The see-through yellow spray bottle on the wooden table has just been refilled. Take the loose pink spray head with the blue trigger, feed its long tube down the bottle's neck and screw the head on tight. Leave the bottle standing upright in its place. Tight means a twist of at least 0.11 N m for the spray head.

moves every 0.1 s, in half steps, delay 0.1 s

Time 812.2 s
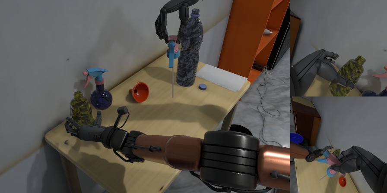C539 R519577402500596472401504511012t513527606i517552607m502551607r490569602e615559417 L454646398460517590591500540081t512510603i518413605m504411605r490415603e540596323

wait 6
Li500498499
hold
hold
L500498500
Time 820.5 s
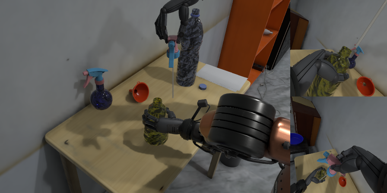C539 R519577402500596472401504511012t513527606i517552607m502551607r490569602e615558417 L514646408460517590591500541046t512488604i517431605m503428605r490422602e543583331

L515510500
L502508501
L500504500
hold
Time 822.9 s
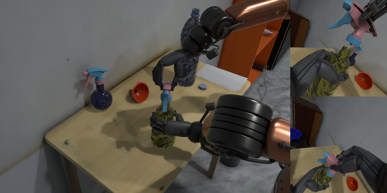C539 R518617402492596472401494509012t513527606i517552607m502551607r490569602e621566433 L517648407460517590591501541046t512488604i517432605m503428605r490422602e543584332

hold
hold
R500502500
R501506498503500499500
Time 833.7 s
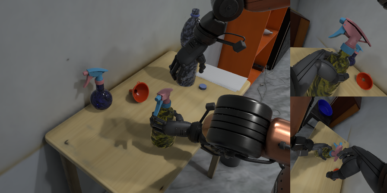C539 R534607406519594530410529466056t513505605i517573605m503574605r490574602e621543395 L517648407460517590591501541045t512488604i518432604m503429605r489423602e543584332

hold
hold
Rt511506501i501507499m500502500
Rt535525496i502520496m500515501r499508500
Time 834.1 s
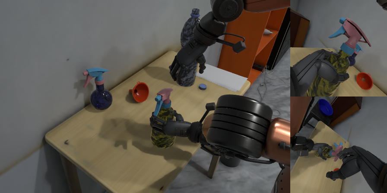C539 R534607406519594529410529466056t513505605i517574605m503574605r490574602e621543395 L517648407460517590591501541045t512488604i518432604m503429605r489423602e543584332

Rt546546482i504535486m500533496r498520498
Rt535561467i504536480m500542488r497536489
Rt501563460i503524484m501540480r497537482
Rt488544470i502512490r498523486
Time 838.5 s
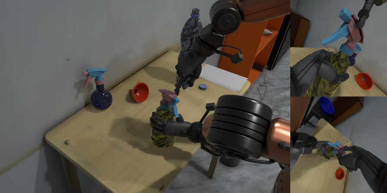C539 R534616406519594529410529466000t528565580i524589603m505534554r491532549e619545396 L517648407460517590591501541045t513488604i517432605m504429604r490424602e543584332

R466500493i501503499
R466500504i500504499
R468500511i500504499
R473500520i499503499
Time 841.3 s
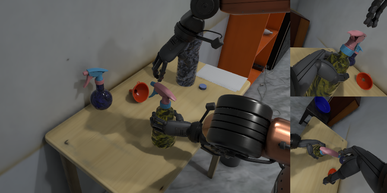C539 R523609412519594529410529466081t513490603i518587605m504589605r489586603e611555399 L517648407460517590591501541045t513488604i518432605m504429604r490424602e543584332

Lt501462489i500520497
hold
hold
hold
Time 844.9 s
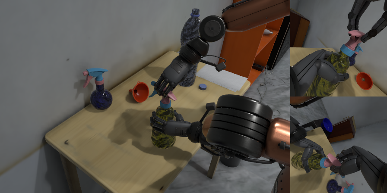C539 R519623405475594522434500424016t513524605i518553606m504552606r489554603e617554414 L517648407460517590591501540045t513488604i519432605m504429604r490424602e543584332

Rt501518494i499491497m500496498r501496499
Rt504532486i499484493m500493496r501495498
Rt505537480i499479490m500489495r501494498
Rt504534481i499478490
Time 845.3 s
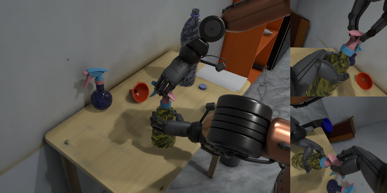C539 R519623405475594522434500424012t514527604i517552605m503552605r490553602e617554414 L517648407460517590591501541045t513488604i519432605m504429604r490424602e543584332

Ri499477489m501489495
R500496500t502532482m501489495
Rt501532482
hold
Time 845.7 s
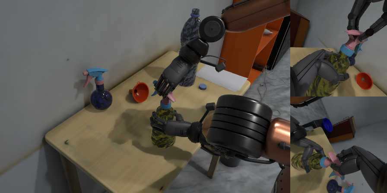C539 R519623405474594522434500424010t516529603i519552605m504551604r490552602e617555415 L517648407460517590591501540045t513488604i519432605m504429604r490424602e543584332

hold
R502496501500514500500
R501496498500528500500
R501498498502534501500
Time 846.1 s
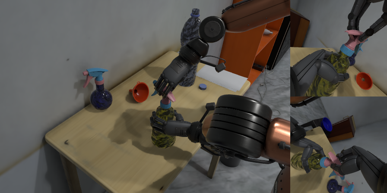C539 R519623405476594523429499429011t516528604i519552605m504551605r490552602e618552412 L517648408460517590591501540045t513488604i519432605m504429604r490424602e543584332

R501498498503536499500
R500498500501536498500t500533482
R500498500500534500500
R501498498500534500500
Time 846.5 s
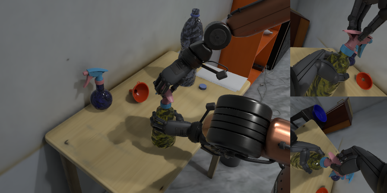C539 R519623405483594529413500450011t516528604i519552605m504551605r490552602e617548400 L517648407460517590591501540045t513488604i519432605m504429604r490424602e543584332

R501498498501536498500
R500498500501536498500
R500498500501534498500
R500498500500534500500
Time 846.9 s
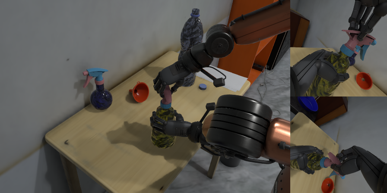C539 R519623405491594532403500474011t514528604i519552605m504551605r490553602e615548386 L517648407460517590592501540045t513488604i519432605m504429604r490424602e543584332

R500498500502536501500
R500498500503536499500
R500498500501536498500
R500498500501536498500
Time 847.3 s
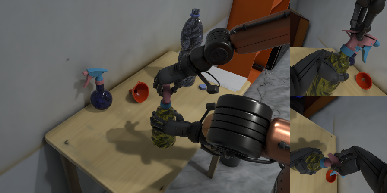C539 R519623405500594534400500500011t513528604i519551605m504552605r490554602e613552372 L517648408460517590592501540045t513488604i519432605m504429604r491424602e543584332

R502496501501536498500
R500496500501536498500
R500498500500536500500
R502496501500536500500i497480491r500491497
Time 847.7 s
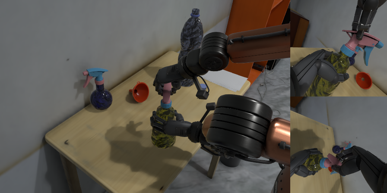C539 R519623405508594533403499526012t511527604i519550604m504552605r490556603e610559362 L517648408461517590592501540045t512488604i519432605m504429604r491424602e543584332

R503496499499534497500
R503496499499522497500t508535482i497483492
Rt510536481r500490496
R504496501
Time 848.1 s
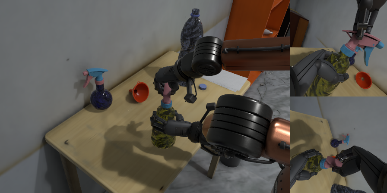C539 R519623405513594531410499543012t507525604i521547604m504552605r490557603e608564359 L517648408461517591592501539045t512488604i519433605m504429604r491424602e543584332

Rt511537481 Lt505462489i498519497m500512498r499507500
hold
Rt512538480r500491497
hold
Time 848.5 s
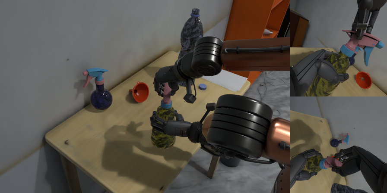C539 R519623405513594531410499543012t508525604i524547604m505552605r490557602e608564359 L517648407461517591592501539045t512488604i519433605m504429604r491424602e543584332

Rt512538480i493484492m499489496
hold
Rt513538480
hold
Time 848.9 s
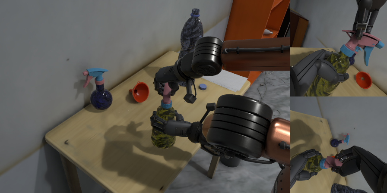C539 R519623405513594531410499543013t509525604i518548604m503553605r490558602e608564359 L517648408462517591592501539045t512488604i519433605m504429604r491424602e543584332

Rt514538479i499484493m501488495
hold
hold
Rt514538479i496482491
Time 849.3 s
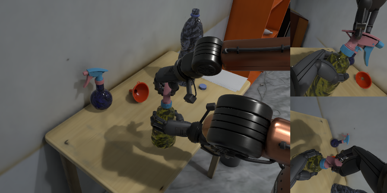C539 R519623405513594531410499543013t510525604i521548604m505552605r490558602e608564359 L517648408462517591592501539044t512488604i518433605m504430604r490424602e543584332

hold
hold
hold
Lt505464490i498518498m500510498r499507500
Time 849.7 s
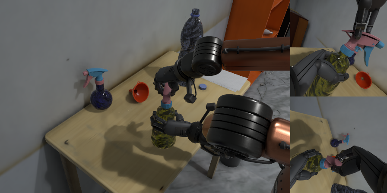C539 R519623405514594531410499543013t511525604i519548604m505552605r490557602e608564359 L517648408462517591592501539044t513488603i518433604m504430604r490424602e543584332

hold
hold
Rt514538479i498482492r500492497
Lt503465490i499517497m500509498
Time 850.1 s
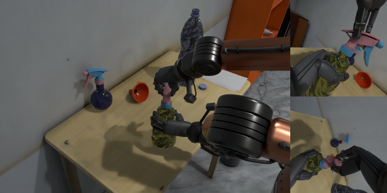C539 R519623405514594531410499543013t511525604i519549604m505552605r490557602e608564359 L517648408462517591592501539044t513488604i518433605m504431604r490425602e543584332

Rt515538478i499483492
Ri503485494m499490496 Lt502467491
Lt502468492i499515498
R503496503501504498500 Li499514498
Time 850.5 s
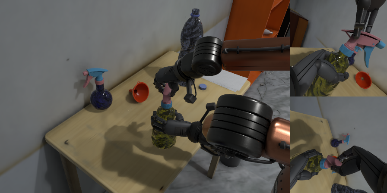C539 R519623405514594531410499543013t513525604i516549605m504552605r489556601e608563359 L517648408462517591592501539041t514487603i518434604m504431604r490425602e543584332

Rt512537479i499482492 Lt501470493m500507499
hold
Ri498481491 Lt501472494i499512499m500505499r500506499
Lt501473494
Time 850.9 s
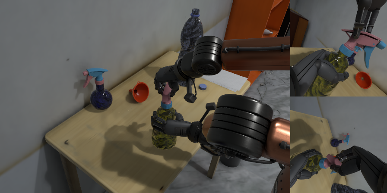C539 R519623405514594531410500543012t515526604i520549605m504552605r489556601e608564359 L517648408462517591592501539040t514486603i518435604m504433604r490426602e543584332

Lt500474495
Ri500482492 Li499511499
hold
hold
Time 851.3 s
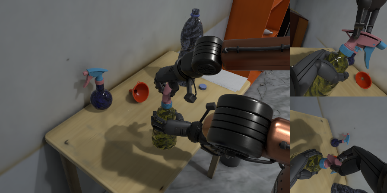C539 R519623405514594531410500543012t514526604i516550605m503552605r489556601e608564359 L517648408462517591592501539040t514486603i518434604m504433604r490426602e543584332

Rt510537480
hold
hold
hold
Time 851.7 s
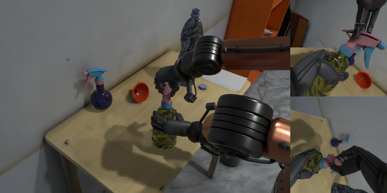C539 R519623405514594531410500543012t514526604i517550605m503552605r489556601e608564359 L517648408462517591592501539040t514486603i518434604m504433604r490426602e543584332

hold
Lt500475495r500506500
hold
hold
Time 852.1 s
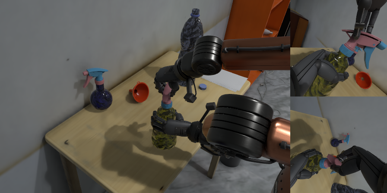C539 R519623405514594531410500543012t514526604i517550605m503552605r489556601e608564359 L517648408461517591592501539040t514486603i518434604m504433604r490426602e543584332

hold
hold
hold
hold
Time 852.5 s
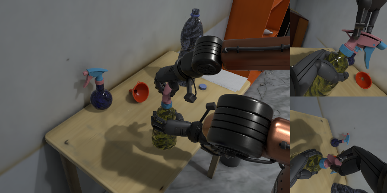C539 R519623405514594531410500543012t514526604i517550605m503552605r489556601e608564359 L517648408461517591592501539040t513486603i518434604m504433604r490426602e543584332

Rt509536480r500494498
hold
hold
hold
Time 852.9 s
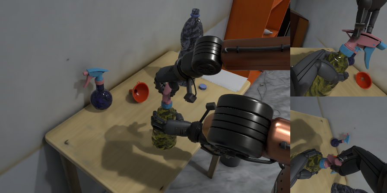C539 R519623405514594531410500543012t514526604i517550605m503552605r489556601e608564359 L517648408461517591592501539040t513486603i518434604m504433604r490426602e543584332

R501496498500492500500t508530486i500485493m501491496r501495499 Lt499475496
R501496498500482500500t503512496i500494498m500496499r500498500
R502496501500486500500t500499500i500501500m500501500r500501500
Rt499497500i499503500m499503500r500504500
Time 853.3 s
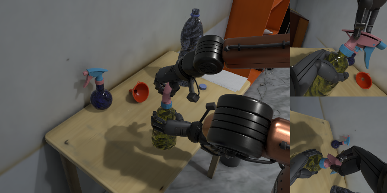C539 R519623405511594532406500535013t514526604i517551605m504552605r489556602e609560361 L517648408461517590592501539040t513486604i518434604m504433604r490426602e543584332

R500498500t499495500i499504500m500505500r500505500 Lt499472494i499513499
R500498500501504498500t499485500i500516500m500515500r500512501 Lt500470492i499514498m500506498
R498486499501512498500t499478500i500524500m500522500r500520501 L500506500501500498500t500469491i499516498m500507498r500507500
R499472497500520500500t499482500i501520500m500518500r500516500 Lt500468491i499517498
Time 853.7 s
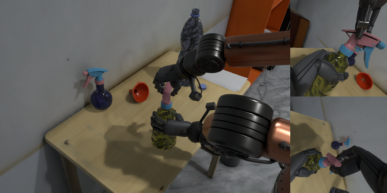C539 R519622405513594532407500536032t513516605i517561606m503562605r489564602e609561361 L517648407460517590591501540039t513485603i518434604m504433604r490426602e543584332

R500460496500516500500t499490500i501510500r500508499 Lt500470492i499516498
R498454495t500497500m500503500e501500498 Lt499471493i499515499
R497456497
R499466497 Lt499472493i499514499m500506499
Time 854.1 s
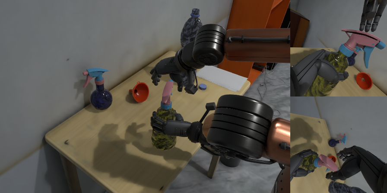C539 R519613404515594531410500544061t513503605i518575606m503576605r489576602e609562360 L517648407460517590592500540039t513485603i518433604m504433604r490426602e543584332

R500480500
hold
hold
Lt498473494
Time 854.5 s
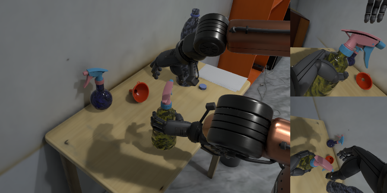C539 R519610404515594531410500544061t513503605i518575606m503576605r489576602e609561361 L517648407460517590592500540040t513485603i518433604m504433604r490425602e543584332

hold
R502500501 L500504500
R517494500 L497498501
R537486497 L493492502
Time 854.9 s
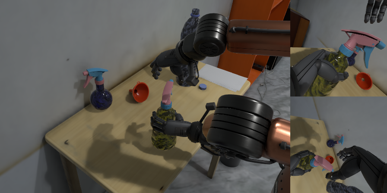C539 R519610404515594531410500544061t513503605i518575606m503576605r489576602e610560360 L517648407460517590592500540040t513485603i518433604m504433604r490426602e543583332

R557478497 L473490502
R568474497 L449490504
R561478498 L433492506t502474494
R546484499 L426496508t503474494
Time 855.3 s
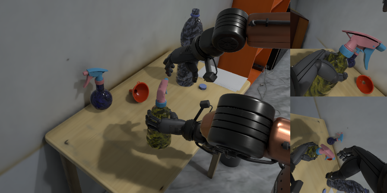C539 R532605403515594531410500544061t513503605i518575606m503576605r489576602e621550355 L509646408460517590592500540039t510485603i518434604m504433604r490425602e543582330

R524490499 L426498508m500505499
R509496499 L426498508
L426498508
L426498508
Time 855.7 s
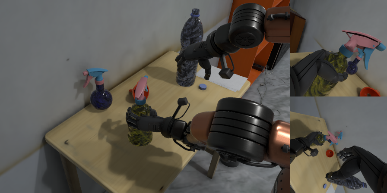C539 R536604403515594531410500544061t513503605i518575606m503576605r489576602e624548354 L492646410461517590592500540039t511485603i518434604m504433604r490425602e543585330

L426496508
L426498508t503475495
L426498508
L426498508
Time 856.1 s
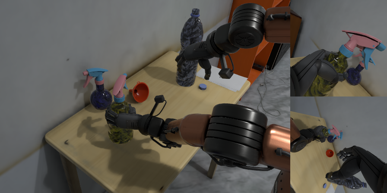C539 R536604403515594531410500544061t513503605i518575606m503576605r489576602e624548354 L476646412461517590592500540039t511485603i518434604m504433604r490425602e542590331

L426496508
L427498506i499513499
L426498508
L426498508
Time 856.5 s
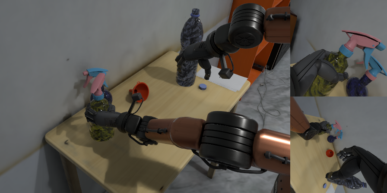C539 R536604403515594531410500544061t513503605i518575606m503576605r489576602e624548354 L460646414461517590592500540040t512485603i517433604m504433604r490426602e542599336

L440500506
L456504502
L478508502
L493510502
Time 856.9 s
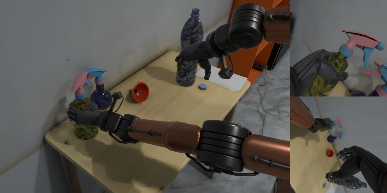C539 R536604403515594531410500544061t513503605i518575606m503576605r489576602e624548354 L448647415461517590592500540039t512485603i517433604m504433604r490426602e543609341

L502508501
hold
L502506501498500499500
hold
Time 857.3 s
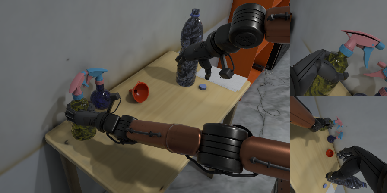C539 R536604403515594531410500544061t513503605i518575606m503576605r489576602e624548354 L447647415460517590592500540040t513485603i517433604m504433604r490426602e543610342

hold
Lt500474494
L502508501t500484497i500508499m500503499r500504500
Lt500497500i500501500m500501500r500501500
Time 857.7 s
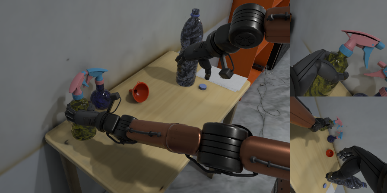C539 R536604403515594531410500544061t513503605i518575606m503576605r489576602e624548354 L447647415460517590592501540040t513485603i517433604m504433604r490426602e544610342

Lt500502500i500498500m500498500r500498500
Lt500503500i500496500m500496500r500496500
Lt499508500i500493500m500492500r500493500
Lt499522500i500480500m500480501r500486500
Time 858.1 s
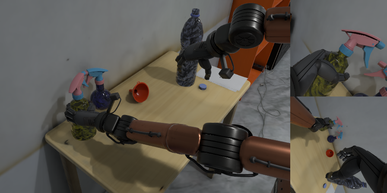C539 R536604403515594531410500544061t513503605i518575606m503576605r489576602e624548354 L447647415460517590592501540047t514489603i518429604m504430604r490423602e544610342

Lt499525498i500480499r500490500
Lt499517498i500485497m499487500r500494500
Lt500507498i500492496r500497500
Li500496498
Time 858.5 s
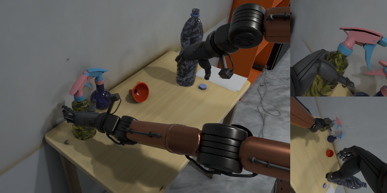C539 R536604403515594531410500544061t513503605i518575606m503576605r489576602e624548354 L447648416461518590592500540081t513513602i518408603m504412605r490412602e544610342

Li500497498m500499500
Lt500499500
Lt500498500i500499499
Lt500497501i500499499
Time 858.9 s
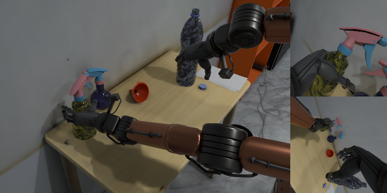C539 R536604403515594531410500544061t513503605i518575606m503576605r489576602e624548354 L447648416461517590592500540081t513514602i518408603m503410605r490410602e544610342

Li500500499
Lt500498501
Li500499499
Lt500497500i500499499
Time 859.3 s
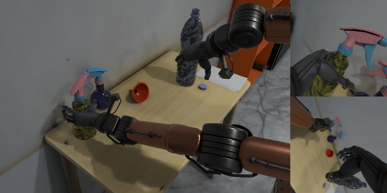C539 R536604403515594531410500544061t513503605i518575606m503576605r489576602e624548354 L447648416461518590592500540081t513512603i517410604m503410605r490410602e544610342

L501498498
L506496491t500497500
L510496480t500497501
L514494469i501497499
